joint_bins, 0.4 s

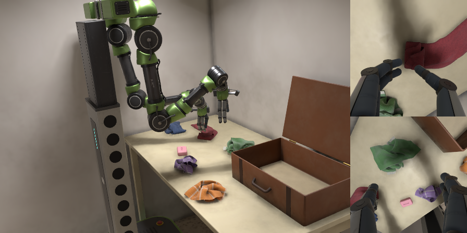R joints 17 -5 131 37 -100 130, 436 -257 252, 7 0 -100, -67 -74 -5, 126, tips 0 -75 146, 12 74 147, -12 74 147. L joints -33 2 94 -41 -82 -108, 479 54 80, 4 4 -100, 79 62 6, 26, tips 0 21 145, 12 -22 146, -12 -22 146. Torso joints 711. Base. Camera -457 -1692 815, 38 87 -31, 90 -42 -9

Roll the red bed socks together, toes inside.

128 128 128 128 128 128 255 128 128 128 128 128 128 128 128 128 121 127 108 112 138 152 35 128 125 128 128 131 127 128 131 127 128 128 128 128
